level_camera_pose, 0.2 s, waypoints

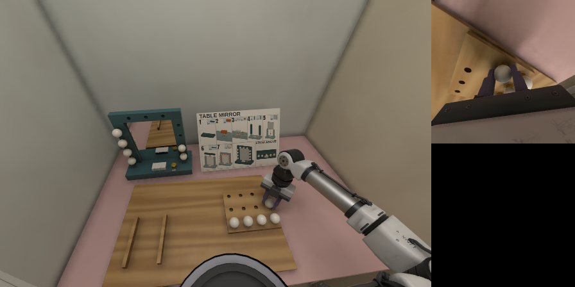R 219 614 317, -15 97 -20, 80 0 -60, 34. Base. Head 15 42. Camera 668, 0 67 74, 100 0 0
R555653329485597480580500440034 B500500500 E500500

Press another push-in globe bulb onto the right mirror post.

R555650329486597480580500440000
